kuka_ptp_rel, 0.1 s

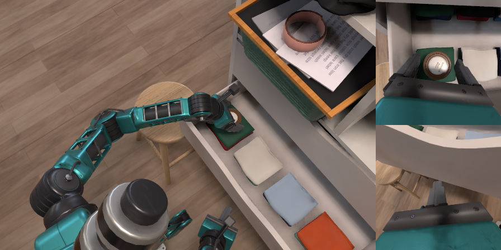R joints 48 32 -91 129 2 -76 -109, 372 -3 692, 66 35 -67, 47 -88 0, 0. L joints 38 36 -34 96 -141 77 20, 574 234 717, 52 -11 -84, -21 -98 0, 85. Torso joints 38. Camera 245 -85 1721, 17 35 -92, 82 -57 -6

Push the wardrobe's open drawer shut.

R: GRIP(0.3)
L: GRIP(93.6)
